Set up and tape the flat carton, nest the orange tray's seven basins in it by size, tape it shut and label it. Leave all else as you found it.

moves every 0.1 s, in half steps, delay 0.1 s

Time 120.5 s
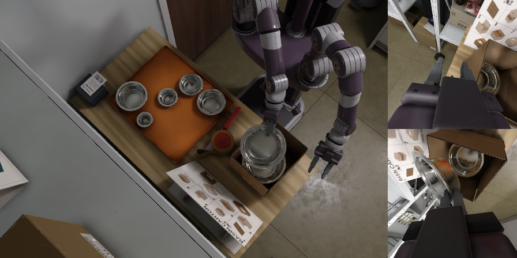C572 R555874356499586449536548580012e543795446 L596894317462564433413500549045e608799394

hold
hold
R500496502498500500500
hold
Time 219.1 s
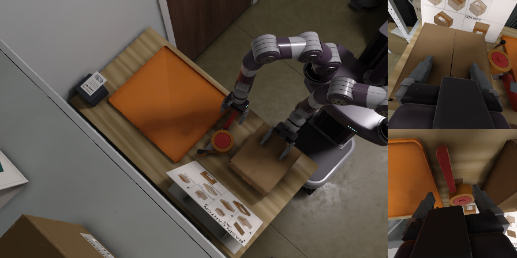C572 R514936396477591467582500442094e544816417 L556927351442551437426500568094e611832381

hold
hold
R493528490500498502460e480530491
R483558481500498502460e467558484
R481570475500500500460
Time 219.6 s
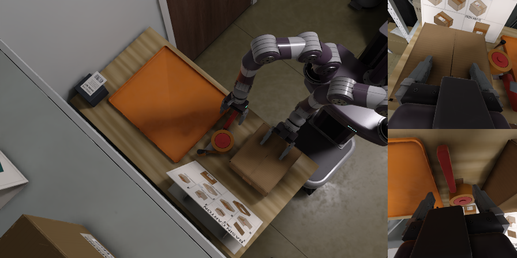C572 R513940395477591467582500443079e540821415 L557927351442551437426500568094e611832381

R483562477500500500481
R487548481
R493538486
R497522490
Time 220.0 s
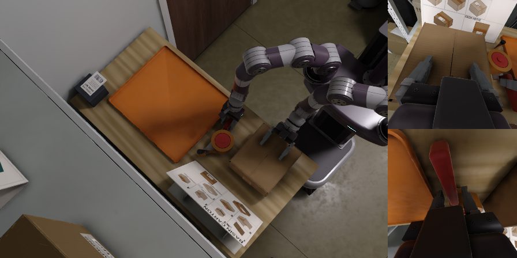C572 R509952390477591467582500443045e536833412 L556927351442551437426500568094e611832381

hold
hold
hold
R502498500
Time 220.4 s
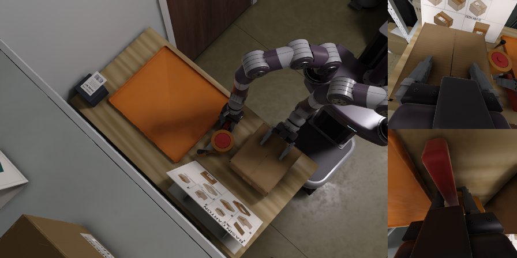C572 R509954389477591466582500443045e536834411 L556927351442551437426500568094e611832381

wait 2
R502500500500500500460
R502500500500500500460
R500498498500500500467
hold
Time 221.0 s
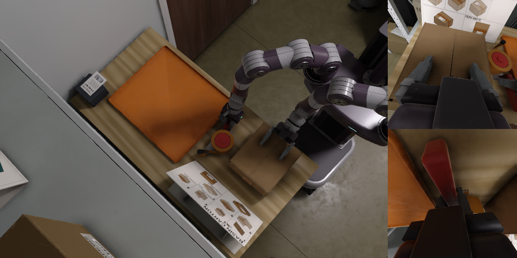C572 R509954390477591466582500443026e536834412 L556927351442551437426500568094e611832381

hold
R502498500
R504484502
R506460504
R508440498498504496500
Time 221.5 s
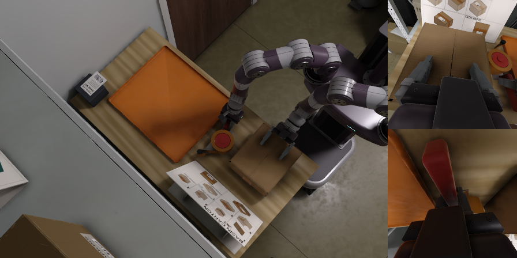C572 R509952390477592467582500443027e537831412 L556927351442551437426500568094e611832381

R513436491497512484500
R515440483495516474500
R515446479496518468500
R513446477496520466500
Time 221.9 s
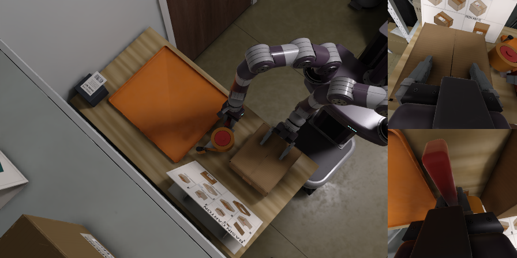C572 R511940388486594468576489436027e539819410 L556927351442551437426500568094e611832381

R513446479496522466500
R515446479496522468500
R515444479498522468500
R513442479498520468500
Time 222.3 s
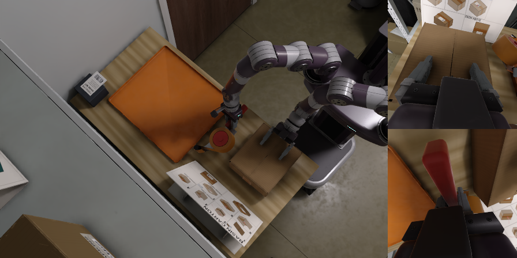C572 R514930383504594467561472426027e542813410 L556927351442551437426500568094e611832381

R513442479496520468500
R513444479496520468500
R513442477496522466500
R509446474496522468500
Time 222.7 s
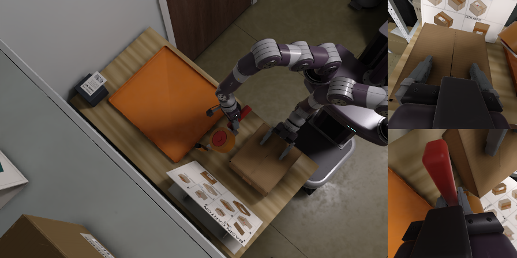C572 R517919379521591464541459419027e544810410 L556927351442551437426500568094e611832381

R502450470496522468500
R494456468496522468500
R488462465496520468500
R486466465496520470500
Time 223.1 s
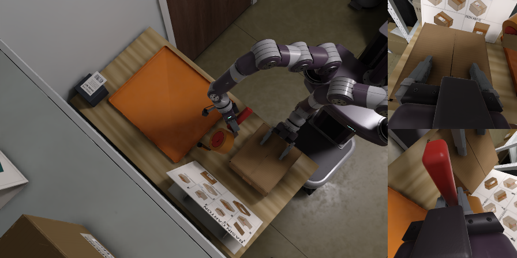C572 R517910373536584459517451415027e542814409 L556927351442551437426500568094e611832381

R484466463496522470500
R482466463496522470500
R484468463496522470500
R484468465496522470500
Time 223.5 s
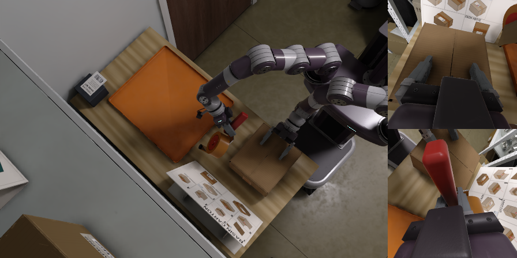C572 R513903366548573451492448415027e538821408 L556927351442551437426500568094e611832381

R482466465496522470500
R480464463496522470500
R482466463496522470500
R482466463496522468500
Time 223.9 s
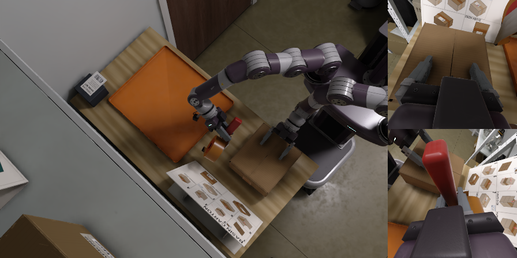C572 R509897358556560442467452419027e534829407 L556927351442551437426500568094e611832381

R482466463496522468500
R482466463496522470500
R480466463496522470500
R495478452500518472500
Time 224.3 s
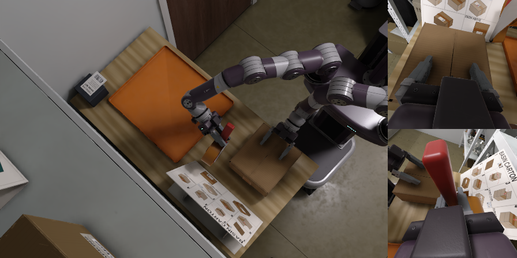C572 R505890351558545432445461426027e532838406 L556927351442551437426500568094e611832381

R522502433505510480500
R543518416511504485500
R553526409513502489500
R557526411513500491500
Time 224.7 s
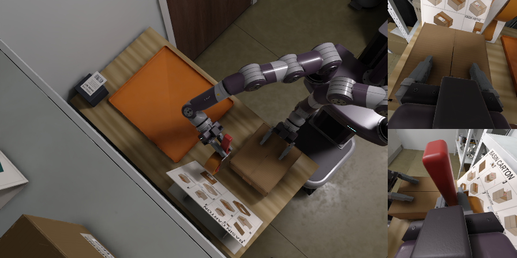C572 R510891336561539431435475428027e534842397 L556927351442551437426500568094e611832381

R563524413511500491500
R569520416508500492500
R575516420506500496500
R562510439504500498500
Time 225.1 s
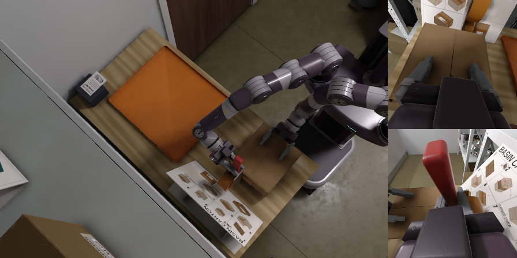C572 R523897318564540434433485427026e540842385 L556927351442551437426500568094e611832381

R534502472
R510498495
hold
hold
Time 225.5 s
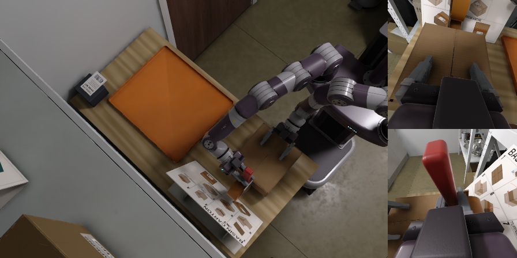C572 R529898312564540434433487427027e541841383 L556927351442551437426500568094e611832381

R502500498506500496500
R506500500510498493500
R515500511508498492500
R525496521
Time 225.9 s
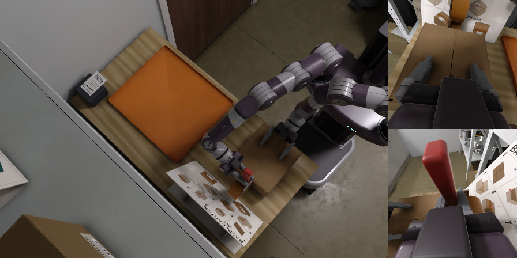C572 R529898312565541436433491426027e541841383 L556927351442551437426500568094e611832381

R523478521
R515458515508498492500
R510448509
R512448509506498494500
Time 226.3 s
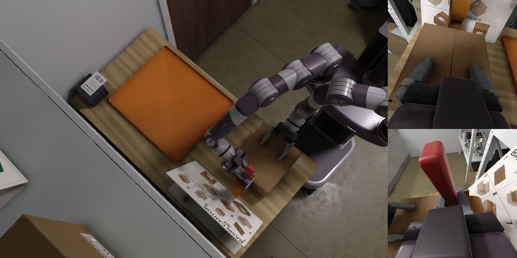C572 R531893314564541435433490427027e543833384 L556927351442551437426500568094e611832381

R525460521496498502500
R540476538485498511500
R547484549479498517500
R549488553479498519500
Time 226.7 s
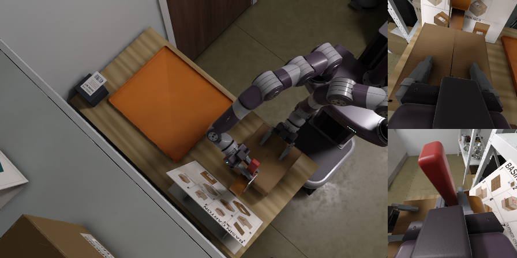C572 R535887319561540431434477429027e546820389 L556927351442551437426500568094e611832381

R551492553479498521500
R551496553479498521500
R551504553479498519500
R553512555479498519500
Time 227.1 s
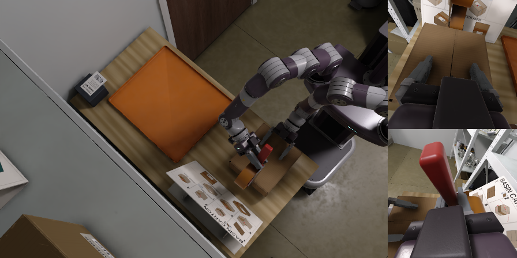C572 R544885329553535423441450436027e550810395 L556927351442551437426500568094e611832381

R551518553481498517500
R551520553485498513500
R547518549492498508500
R546514545496498504500
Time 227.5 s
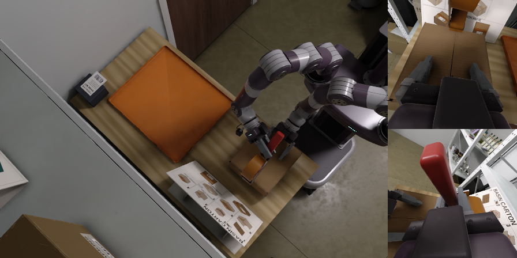C572 R553889339548529418451431447028e549809399 L556927351442551437426500568094e611832381

R546510545500498500500
R546508545502498498500
R546506545
R544504545 L504506496
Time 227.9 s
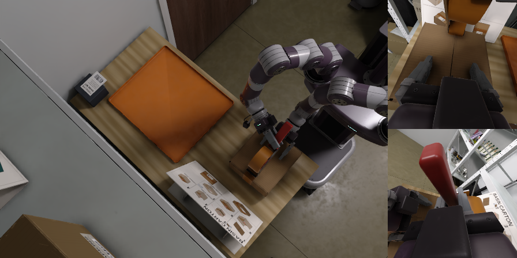C572 R562890348547527416454426450027e549808404 L556927351442551437426500568094e611832381

R530502528 L506488498
R515502511 L512470497502502498500
L537468486502508498500
L564484470500516500500
